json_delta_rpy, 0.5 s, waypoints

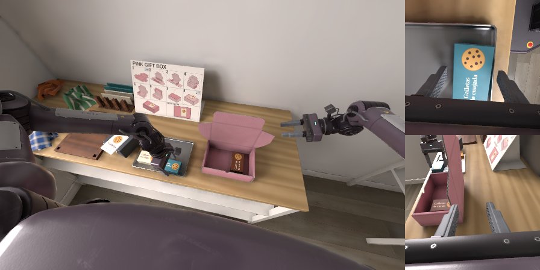R 574 -251 1047, 0 92 -40, 100 0 0, 45. L 372 227 891, -1 -17 -99, -100 6 0, 81. Base. Head 12 55. Camera 127 14 1554, 56 12 -82, 21 -98 0

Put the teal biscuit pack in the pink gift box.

{"right": {"position": {"x": 0.1, "y": 0.5, "z": 0.0}, "rotation": {"roll": 0.0, "pitch": 0.1, "yaw": 0.0}}, "left": {"position": {"x": -0.1, "y": 0.4, "z": 0.1}, "rotation": {"roll": -0.1, "pitch": 0.2, "yaw": 0.1}, "grip": 0.46}, "base": {"forward": -0.1, "left": -0.3, "turn_left": 0.0}}
